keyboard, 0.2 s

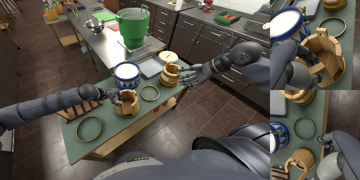R 222 353 356, -87 45 19, 48 83 27, 96, tips 15 -12 123, 21 106 124, 4 106 125, -13 107 122, -28 104 102. L -98 534 304, 26 95 -18, -35 -8 -94, 12, tips 15 -32 124, 24 -60 125, 6 -59 126, -10 -43 56, -22 -41 51. Base. Head -14 53. Camera 1528, 0 80 60, 100 0 0

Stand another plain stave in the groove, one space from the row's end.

L> d7 f17 s1 e3 x12
